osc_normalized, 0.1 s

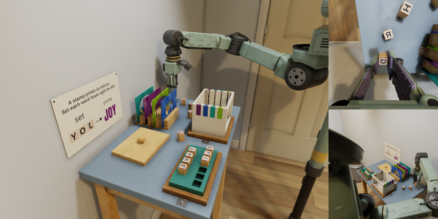R 712 221 60, 0 0 -100, -27 96 0, 19. Base. Camera 118 951 420, 60 -67 -44, -75 -66 -3

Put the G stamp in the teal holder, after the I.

[-0.046, 0.041, 0.137, 0.002, -0.001, -0.058, 0.76, 0.000, 0.000, 0.000]
